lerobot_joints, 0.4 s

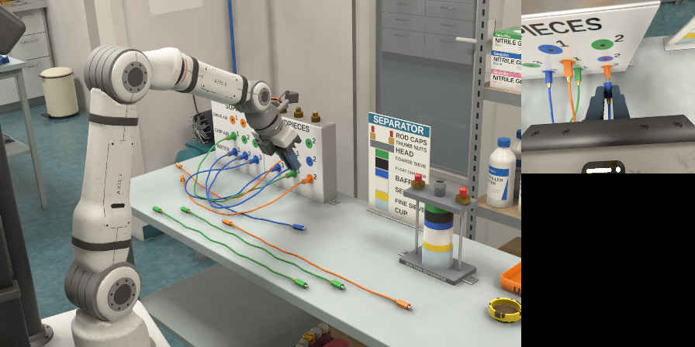R joints -22 9 107 -8 34 14, 587 196 114, 49 12 -86, 24 -97 0, 11. Torso joints 337. Base. Camera -160 -1192 722, 40 84 -37, 89 -45 -6
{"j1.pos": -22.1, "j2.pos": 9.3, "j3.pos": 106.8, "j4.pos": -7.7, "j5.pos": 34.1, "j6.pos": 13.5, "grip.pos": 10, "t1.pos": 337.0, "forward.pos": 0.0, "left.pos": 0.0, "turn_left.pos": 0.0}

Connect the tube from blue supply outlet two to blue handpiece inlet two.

{"j1.pos": -21.5, "j2.pos": 13.2, "j3.pos": 101.9, "j4.pos": -6.7, "j5.pos": 34.5, "j6.pos": 12.3, "grip.pos": 0, "t1.pos": 337.0, "forward.pos": 0.2, "left.pos": 0.0, "turn_left.pos": 0.0}
